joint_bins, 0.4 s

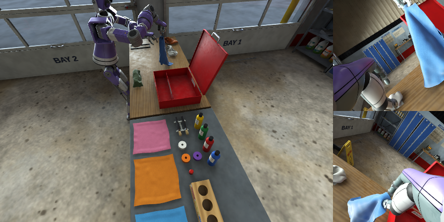R joints 99 42 -66 107 61 -94 58, 513 -140 1206, 0 0 -100, 100 -1 0, 0, tips 16 42 122, 19 53 124, 6 45 63, -10 43 56. L joints 58 55 -72 132 -3 -60 74, 459 93 1040, 49 -15 -86, -82 25 -51, 24, tips 15 -19 124, 15 -74 126, 6 -43 74, -10 -40 66. Torso joints 520. Base. Camera 312 -1496 1734, 10 64 -76, 98 -18 -2

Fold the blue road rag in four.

145 121 139 127 143 107 130 0 128 128 128 128 128 128 128 128 128 128 128 128 114 133 130 127 92 150 140 64 128 128 128 128 128 128 128 128 128 128 128 128 128 128 128 128
